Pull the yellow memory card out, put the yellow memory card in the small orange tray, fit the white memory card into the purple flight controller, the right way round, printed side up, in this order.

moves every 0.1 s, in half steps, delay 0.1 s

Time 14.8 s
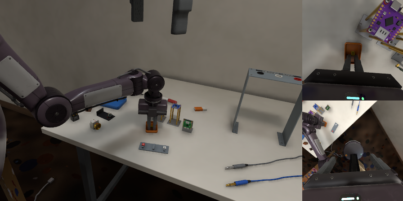C529 R501513334500600500552500414110e506446258 L504629419500600500600500497010e432573367

hold
hold
hold
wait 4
L497486496
L498474495503502499511
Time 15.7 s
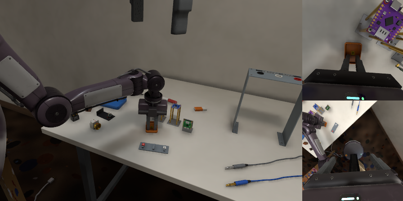C529 R501513334500600500552500414110e506446258 L504629419500600500600500497017e432573367

L504468484512502499500
L510470467516504499500
L520484439512508499500
L529498414504510500500
L532506404500510500500
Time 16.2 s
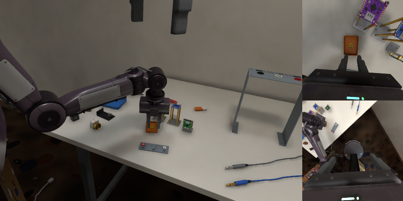C529 R501513334500600500552500414110e506446258 L507622412501600509600500493028e429575364

L530506407500512500500
L524504422500510500500
L520502439500508500500
L513502457
L507500474498502499500
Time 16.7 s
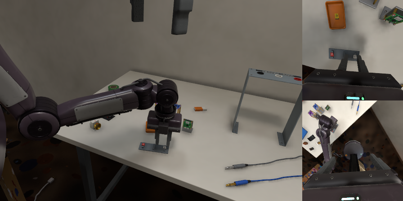C529 R501513333500600500552500414110e506446258 L514624391501600509599500485028e429576358

L502500488498502499500
hold
hold
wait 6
L499498502
hold
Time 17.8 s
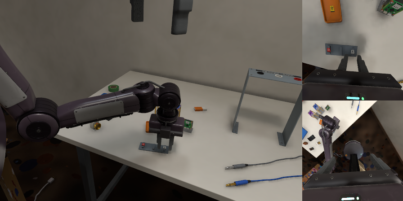C529 R501513334500600500552500414110e506446258 L516624387502600508598500483028e429576357

hold
hold
L498506499500500500486
L497512501
L497512501
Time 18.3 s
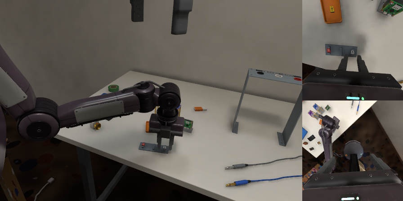C529 R501513334500600500552500414110e506446258 L516625387502600508598500483028e429576357

L497510501
L498510499
L498508499
hold
hold
